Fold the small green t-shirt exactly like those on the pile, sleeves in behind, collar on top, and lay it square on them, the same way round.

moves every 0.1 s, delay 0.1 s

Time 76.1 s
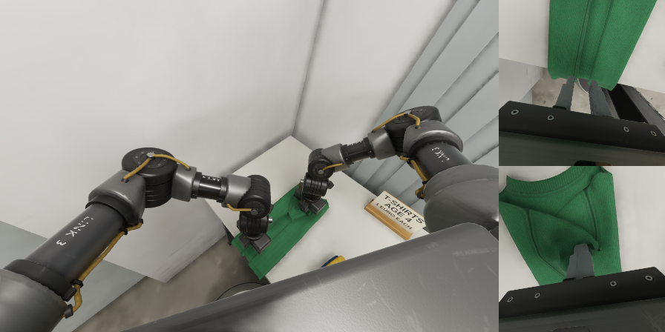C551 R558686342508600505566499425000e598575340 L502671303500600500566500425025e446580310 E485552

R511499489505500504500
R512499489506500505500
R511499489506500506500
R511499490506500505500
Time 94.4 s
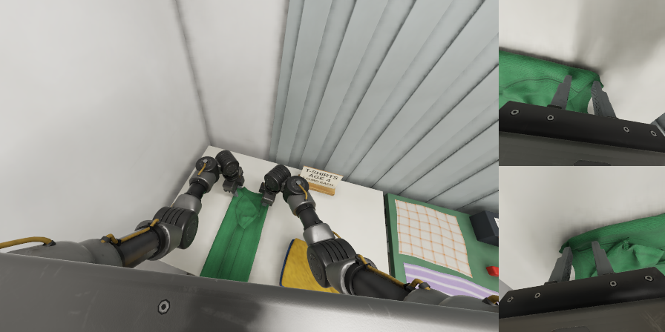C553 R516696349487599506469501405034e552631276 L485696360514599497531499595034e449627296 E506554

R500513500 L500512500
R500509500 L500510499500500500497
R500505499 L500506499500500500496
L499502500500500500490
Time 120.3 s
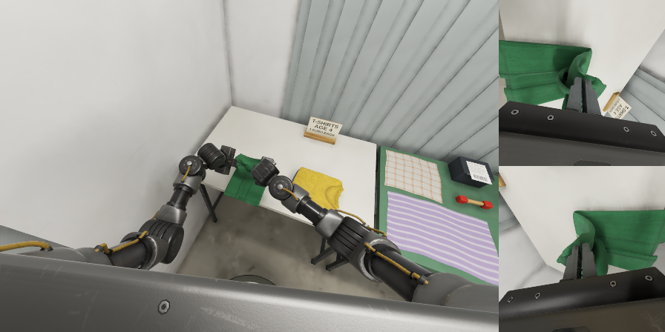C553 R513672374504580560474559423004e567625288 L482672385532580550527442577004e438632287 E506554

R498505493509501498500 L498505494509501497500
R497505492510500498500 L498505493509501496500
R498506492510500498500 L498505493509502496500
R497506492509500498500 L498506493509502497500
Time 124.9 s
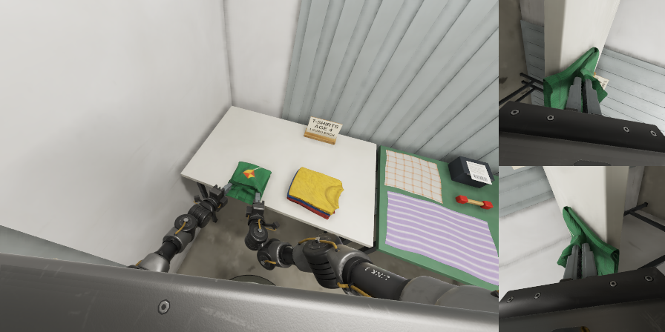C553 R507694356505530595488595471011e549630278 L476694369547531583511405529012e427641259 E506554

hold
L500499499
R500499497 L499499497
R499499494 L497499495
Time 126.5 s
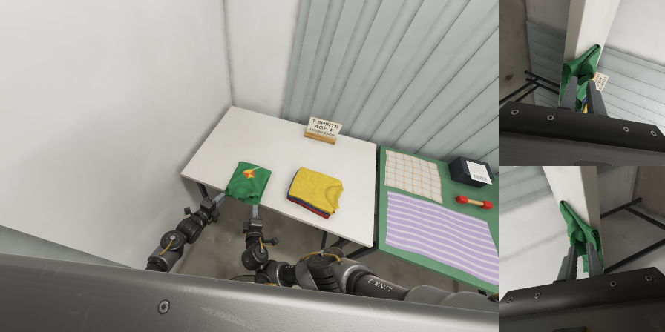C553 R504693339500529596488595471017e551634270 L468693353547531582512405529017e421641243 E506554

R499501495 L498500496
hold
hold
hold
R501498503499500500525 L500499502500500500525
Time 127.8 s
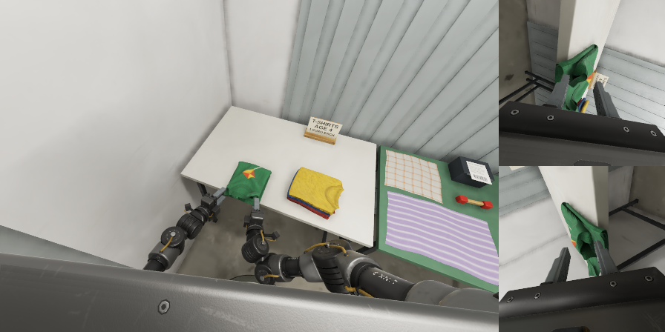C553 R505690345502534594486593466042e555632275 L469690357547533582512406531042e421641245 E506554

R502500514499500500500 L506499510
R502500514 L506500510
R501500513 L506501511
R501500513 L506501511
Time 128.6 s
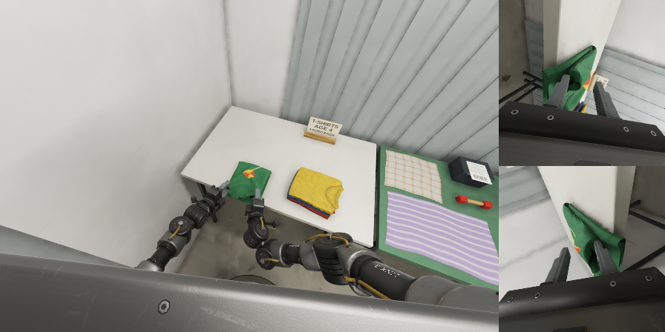C553 R506691356502536593486593465042e555630279 L474691366547534582512406532042e425641254 E506554

R500503514 L508503511
R500503512 L507502510
R500503508 L505502507
R500501504
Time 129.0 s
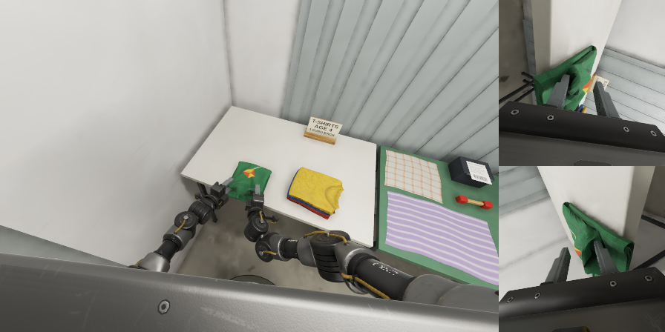C553 R506692362502535593486593465042e553629280 L477692371547534582512406532042e428641259 E506554

hold
hold
hold
hold
R500501500500500500496 L500502500500500500496
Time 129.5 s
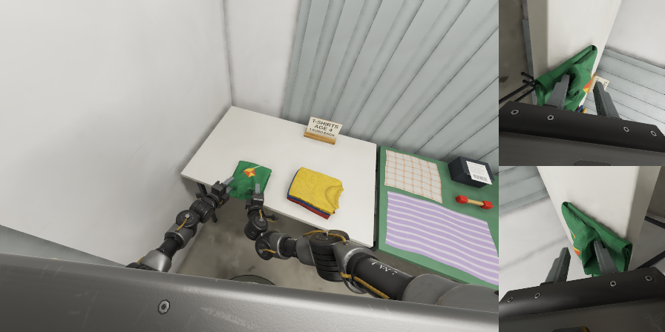C553 R506692363502536593486593465042e552629281 L477692372547534582512406532042e428640261 E506554

R499502499 L499503499
R499503498500500500496 L499503498
R499503498500500500496 L499503498500500500496
R500503498500500500496 L500503498
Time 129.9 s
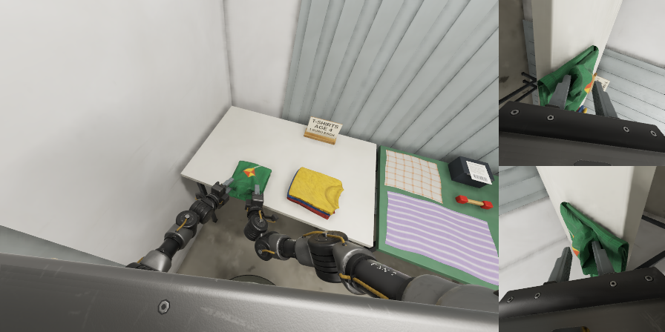C553 R506693362502536593486593465034e551629280 L477693371547534582512406532034e428640261 E506554

R499503498500500500496 L500503499500500500496
R500503499500500500496 L500503499
R499503499500500500496 L499502499500500500496
R499502499500500500496 L499502498
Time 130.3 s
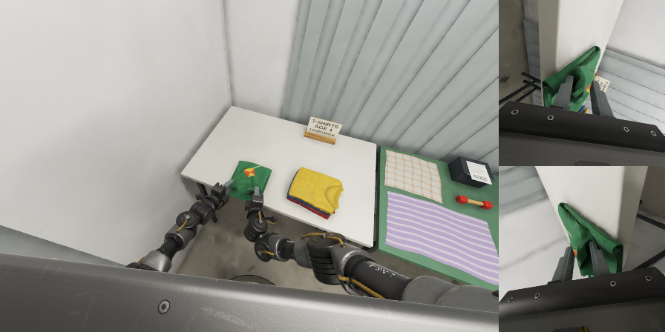C553 R506694362502536593486593465026e550629279 L477694371547534582512406532026e428640261 E506554

R499502498500500500496 L500502498500500500496
R500501499500500500496 L500502499
R500501499500500500496 L500501500500500500496
R500500500500500500496
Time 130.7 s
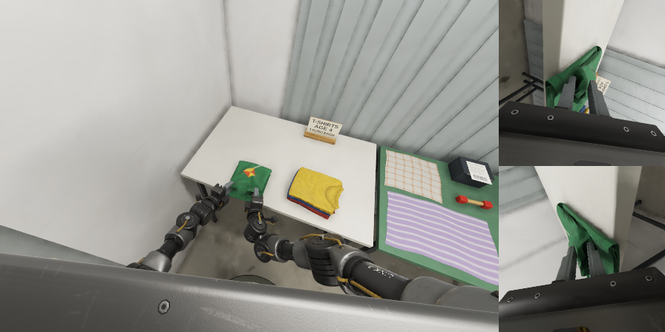C553 R505695361502535593486593465017e549629278 L477695370547534582512406532018e428640260 E506554

R500500500500500500496 L500500500500500500496
R500500500500500500496
R500500500500500500497 L500499500500500500496
R500500500500500500497
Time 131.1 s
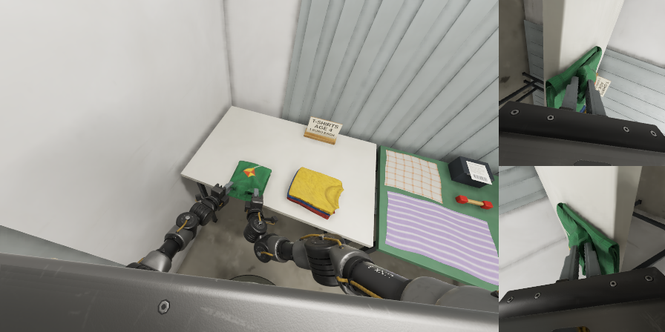C553 R505695361502535593486593465010e549629278 L477695370547534582512406532010e428640261 E506554

L500500500500500501497
R500500500500500500497
L500500500500500500497
hold
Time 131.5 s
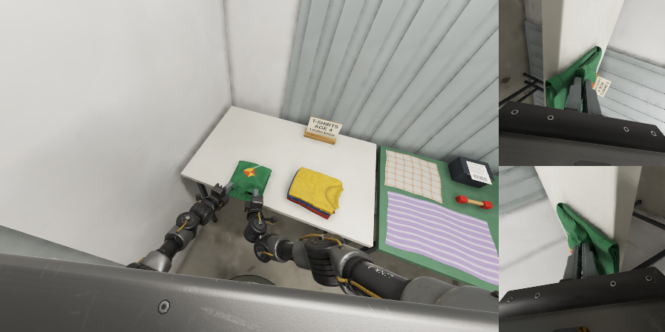C553 R505695361502535594486593465004e549629278 L477695370547534582513406532004e428640260 E506554

hold
hold
R501497500498500501506 L500497500498500501500
R501494501496500501500 L500494501496500501506
R502490502494501502500 L500490502495500502500
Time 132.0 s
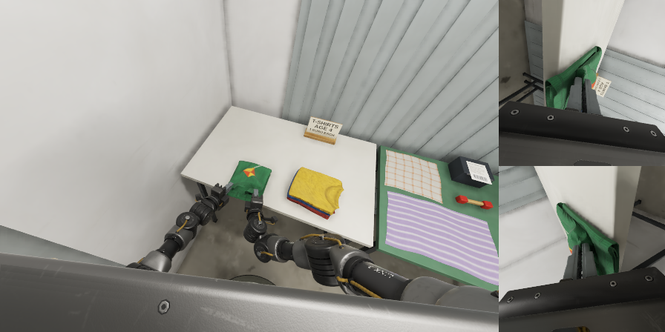C553 R505695361502536593486592464004e550629279 L477694370547535581513406533004e428640260 E506554

R503488503493501503500 L500487503493500503500
R502486503493501503500 L500486503492500503500
R502486503493501503500 L501486504492501503500e500500503
R502488504492501502500 L502487505492501503500e502499506
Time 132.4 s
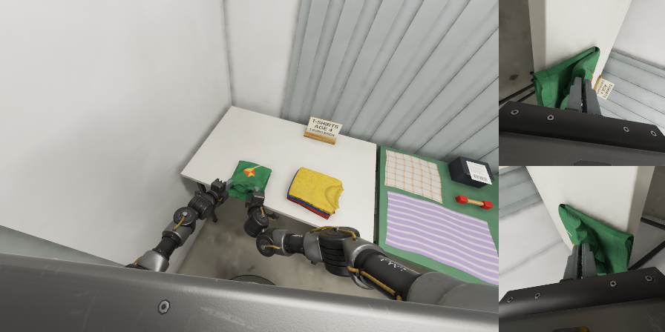C553 R506690362502545589482588456004e559628284 L477690371545544578516410541004e426640260 E506554

R504489505492501502500 L502488505492500503500e501499508
R503488506492501502500 L502489505492500504500
R503488505492501503500e516494508 L502489505491500504500
R503489506493501503500 L502488505491500504500
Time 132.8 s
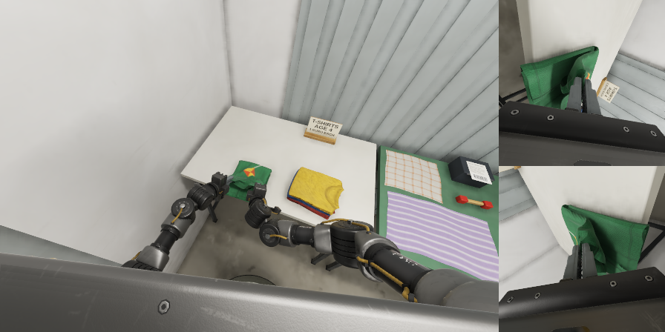C553 R507685364502555584479582447004e566625287 L477685373543554572520416551004e427640263 E506554

R504490507493501502500 L502490505491500503500
R503492505494501502500 L502492505493500503500
R503493504495500502500 L501494503495500502500
hold
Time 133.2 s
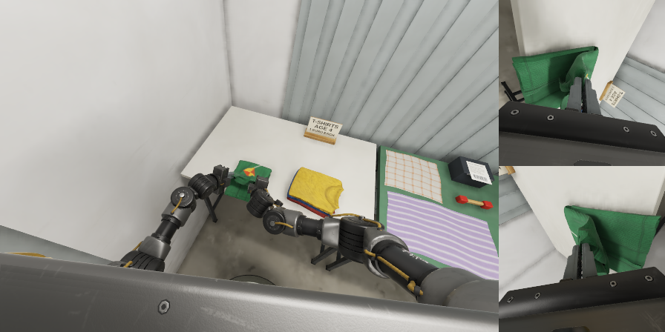C553 R509681366501563578476576439004e571624289 L478681375541564565524424561004e428639268 E506554

hold
R500500500 L500500500
hold
hold
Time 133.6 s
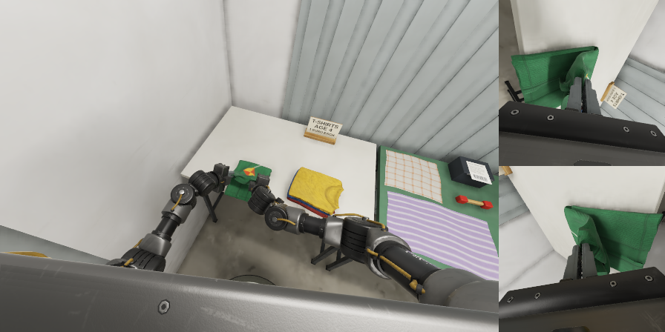C553 R509680367500565576475574438004e572624289 L478680376540566564524425562004e428638270 E506554

hold
R501497501 L500497501499500501500
R501495502500501499500 L501494502
R502491504 L502491504
R503489505500501499500 L503489505499500500500
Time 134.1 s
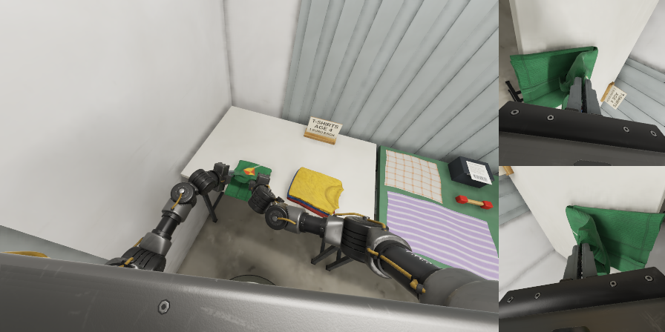C553 R509679368501565576475574438004e572624289 L478679376540567563525426563004e428638271 E506554

R504488506499501499500 L503487506498500500500
R504489505499502499500 L502488506498500501500
R503490504 L502491504
R502492503 L501493503499500500500
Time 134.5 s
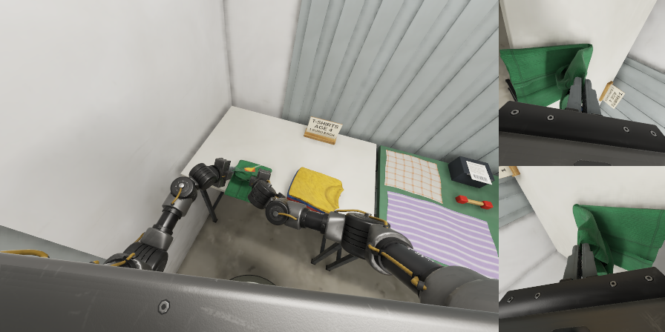C553 R511675370503565576475574437004e573622291 L479674378539568562525428564004e429637274 E506554

L501496502499500500500
L500498501
R500500500
hold
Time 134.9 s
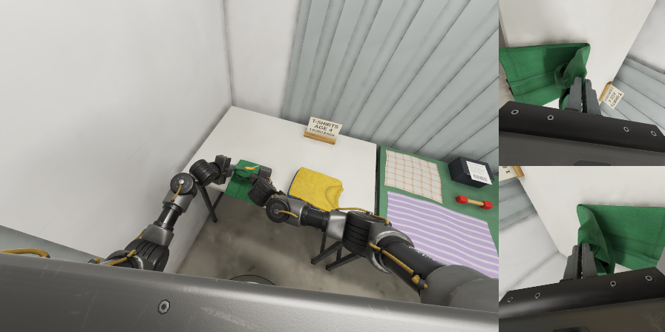C553 R511673370504565576475574438004e574622292 L480673379539569561526428565004e429637275 E506554

hold
B503500499
B512500497
B526500494
B540500491
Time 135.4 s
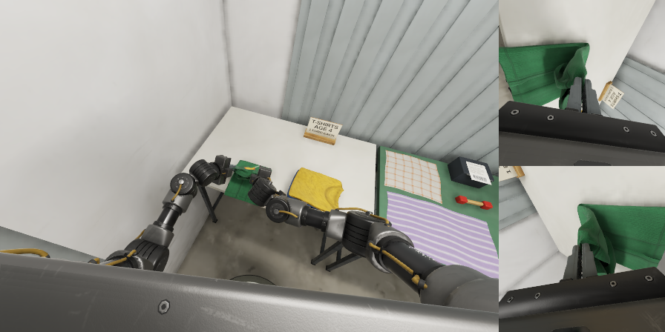C553 R511672371504565576475574438004e574622293 L480672380539569561526428565004e430637277 E506554

B550499488
B559499486
B563499487
B564499488
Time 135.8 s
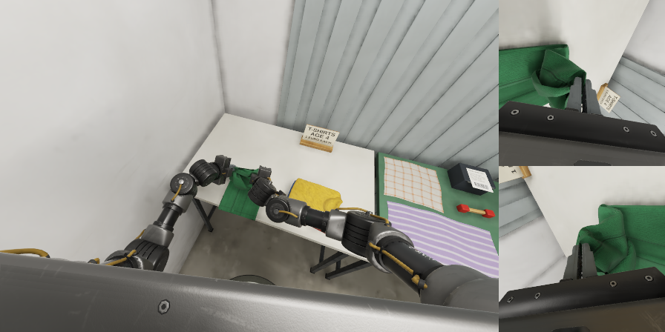C553 R511673370504565576475574438004e574622292 L480673379539569561526428565004e429637275 E506554

B561499487
B556499488
B546500491
B536500493
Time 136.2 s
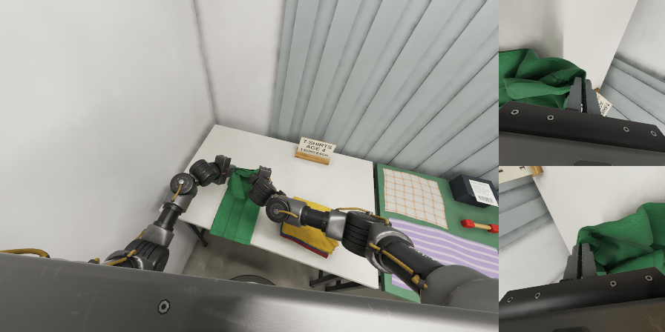C553 R511673370504565576475574437004e574622291 L480673379539569561526428565004e429637274 E506554

B522500495
hold
hold
hold
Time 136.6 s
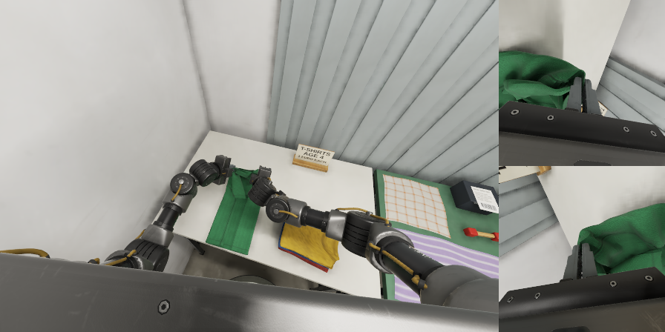C553 R511673370504565575475574437004e573622290 L480673379539569561526429565004e429637274 E506554

hold
hold
hold
hold
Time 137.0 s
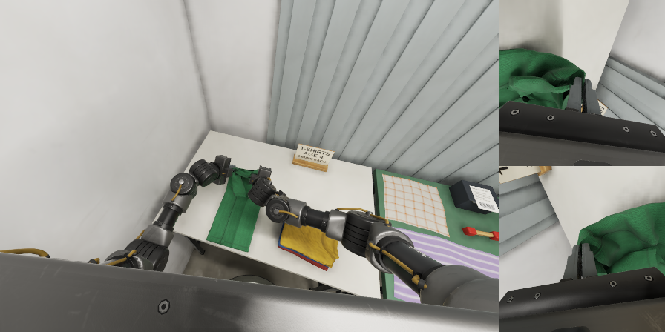C553 R511673370504565576475574438004e574622292 L480673379539569561526428565004e429637275 E506554

hold
hold
hold
hold
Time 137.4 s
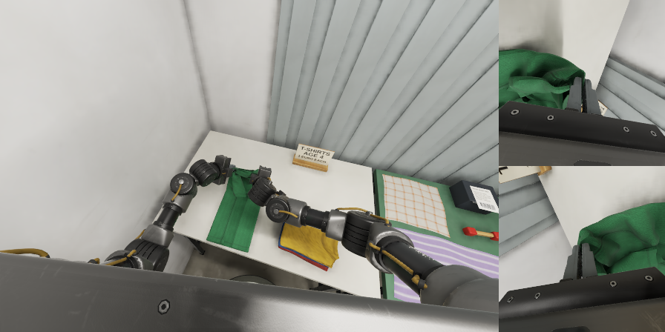C553 R511672371504565576475574438004e574622292 L480672379539569561526428565004e429637276 E506554

hold
hold
R501502500499500500500 L501502501499499500500
R501506502498499500500 L501506502498499501500
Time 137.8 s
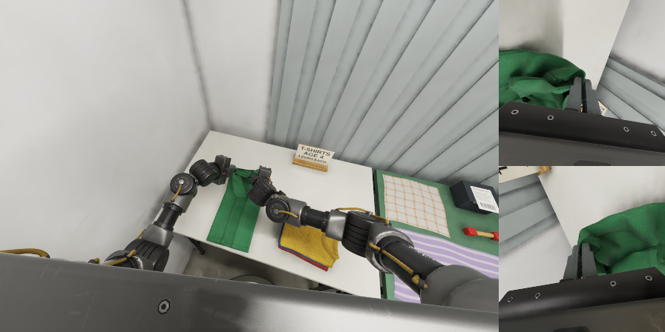C553 R511673370504565576475574438004e573622291 L480673379539569561526428565004e429637275 E506554

R502510505496498501500 L502510504497498501500
R502512506495498501500 L502512506496498502500
R503513505494498501500 L503513507496497502500
R503513505494498501500 L503513506496497502500
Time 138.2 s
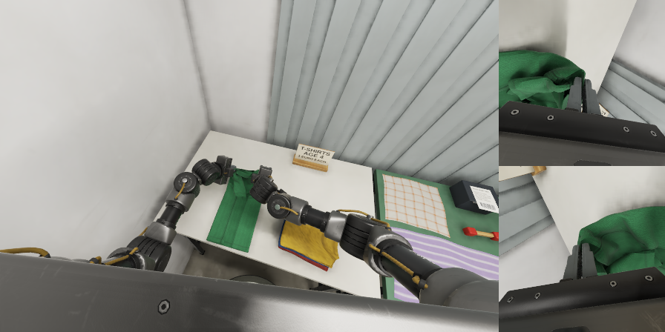C553 R512676372502569573476571434004e573624289 L480676381537572559525431568004e431636278 E506554

R503514505494498502500 L503514506496497502500
R502513505494498502500 L502513506495497502500
R502513506494498501500 L502514506495498502500
R503514506494499501500 L502513506495498502500
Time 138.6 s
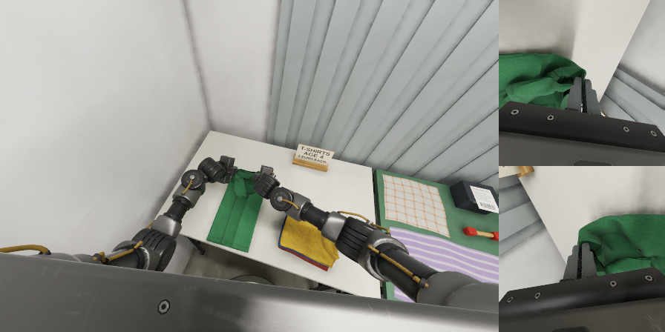C553 R513682374499575566476564427004e570625288 L481682384532576556524436573004e434634282 E506554

R503514505493500501500 L502514506493499502500
R502514505492500502500 L502513506492499502500
R502513505492500502500 L502514506492500502500
R503514505492501502500 L502514505492500503500
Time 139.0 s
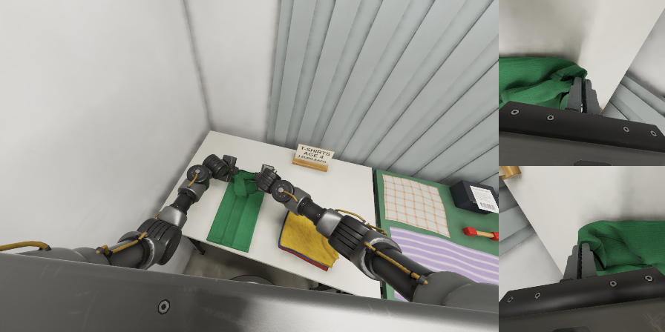C553 R514688377497581559476557421004e566625288 L482688386529582549524444579004e437631289 E506554

R503513505491501501500 L502513506492500503500
R502513505491501501500 L502512505492500503500
R501510504493500501500 L501511505494500502500
R501508502495500501500 L501508503495500502500
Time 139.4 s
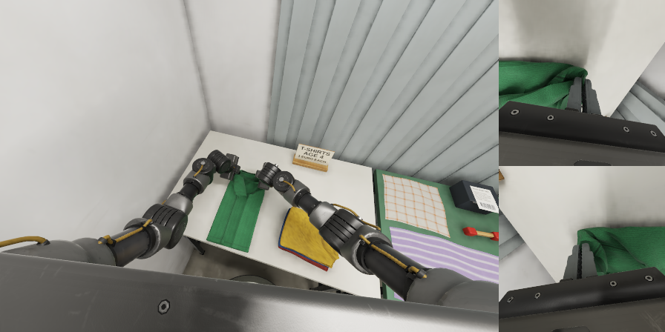C553 R515693379496587549474546415004e560622292 L483693389526588540526454585004e441626298 E506554

hold
L501500500
hold
R500500500
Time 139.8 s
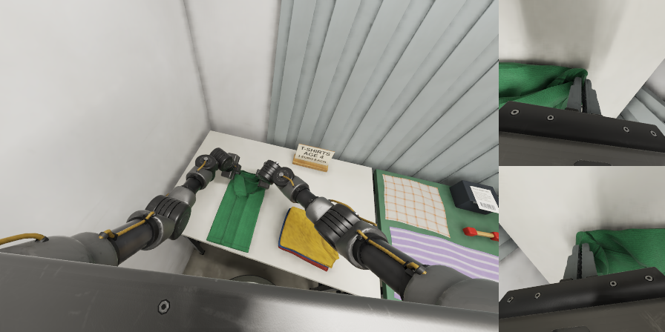C553 R515695380495589545474542413004e557620294 L483695389525590536526458587004e443623301 E506554

hold
hold
hold
B504500499
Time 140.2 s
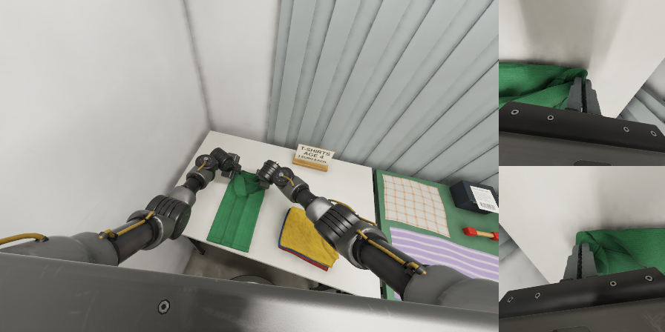C553 R515695380495589545474542413004e557620294 L483695390525590536526458587004e443623302 E506554

B515500497
B526500495
B529500494
L500504504 B519500495
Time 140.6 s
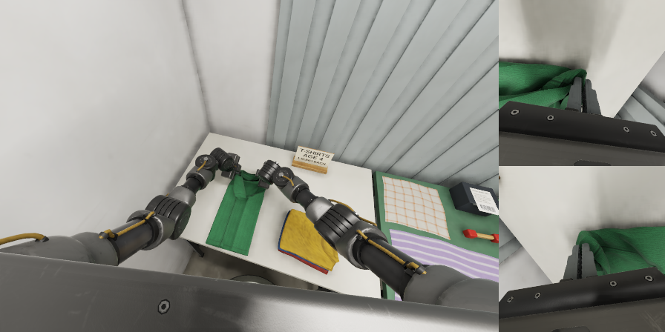C552 R515695381495589545474543413004e558620296 L483695391525590536526457587004e443624303 E506554

hold
hold
hold
hold
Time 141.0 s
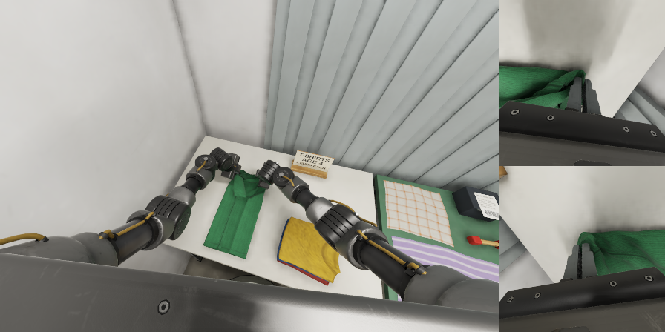C553 R515696377495590544474542413004e557620290 L483696387525590535527459587004e442624297 E506554

hold
hold
hold
hold
